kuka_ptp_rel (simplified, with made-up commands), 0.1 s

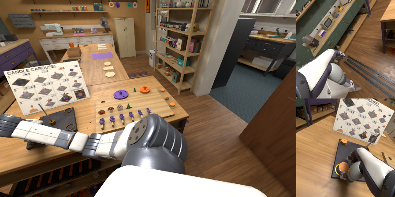R joints 43 16 -13 76 -9 -89 71, 710 -342 63, 25 10 -96, 44 -90 2, 21, tips 15 22 125, 15 69 125, 7 45 63, -10 43 56, -22 42 51. L joints 58 55 -31 112 58 -97 35, 555 313 247, 0 0 -100, -100 0 0, 96, tips 15 12 123, 21 -106 124, 4 -106 125, -13 -107 122, -28 -104 102. Torso joints 711. Base. Head -81 37. Camera 65 -85 577, 13 -78 -61, -99 -16 0

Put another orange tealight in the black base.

R: PTP_REL {A1 0.01, A2 -0.08, A3 -0.07, A4 -0.19, A5 -0.12, A6 0.23, A7 0.11}
R: GRIP(5.5)
L: PTP_REL {A1 -0.04, A2 0.03, A3 0.02, A4 -0.05, A5 0.02, A6 0.06, A7 -0.05}
